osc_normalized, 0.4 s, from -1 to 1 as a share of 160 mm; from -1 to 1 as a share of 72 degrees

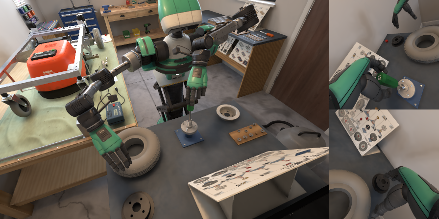R 599 -459 190, 0 0 -100, 89 46 0, 96, tips 15 -10 124, 21 99 126, 4 104 126, -12 104 122, -28 102 103. L 496 -119 262, -1 -1 -100, -81 58 0, 39, tips 15 -19 125, 24 -74 125, 6 -73 125, -10 -40 65, -22 -40 58. Base. Camera 950 -368 690, -70 19 -69, 33 94 -7

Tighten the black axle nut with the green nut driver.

[0.000, 0.000, 0.000, 0.000, 0.000, 0.000, -1.00, 0.000, 0.000, 0.000, 0.000, 0.000, 0.000, 0.000, 0.000, 0.000, 0.000, 0.000, 0.000, 0.000, 0.000, 0.000, 0.004, -0.002, -0.007, -0.001, 0.001, 0.619, 0.17, 0.000, 0.000, 0.000, 0.000, 0.000, 0.000, 0.000, 0.000, 0.000, 0.000, 0.000, 0.000, 0.002, 0.006, 0.012, 0.000, 0.000, 0.000]
